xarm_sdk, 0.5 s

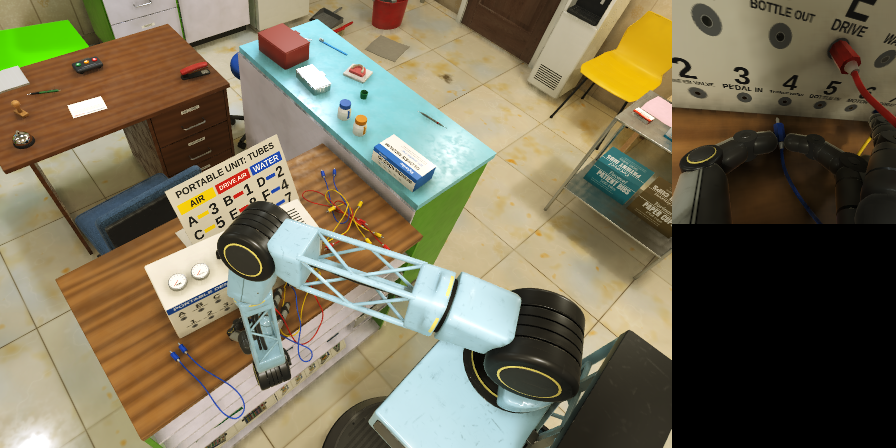R 657 151 18, 78 -32 -54, -27 -95 16, 7, tips 0 -20 158, 30 113 166, 0 10 160, -30 115 165. Base. Camera 146 449 1303, 36 -47 -80, -70 -71 9
arm.set_servo_cartesian([657.4, 151.1, 17.6, 163.1, -55.4, -1.9])
arm.set_gripper_position(40)
arm.move_thumb(0.0, -20.3, 158.1)
arm.move_index(30.3, 113.1, 165.9)
arm.move_middle(0.0, 10.2, 159.8)
arm.move_ring(-30.3, 115.3, 164.6)
base.move(0.0, 0.0, 0.0)

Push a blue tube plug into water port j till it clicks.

arm.set_servo_cartesian([643.9, 226.4, 54.6, 188.6, -55.7, -24.9])
arm.set_gripper_position(0)
arm.move_thumb(0.0, -9.9, 153.5)
arm.move_index(30.3, 102.0, 173.2)
arm.move_middle(0.0, -3.6, 152.2)
arm.move_ring(-30.3, 103.1, 172.4)
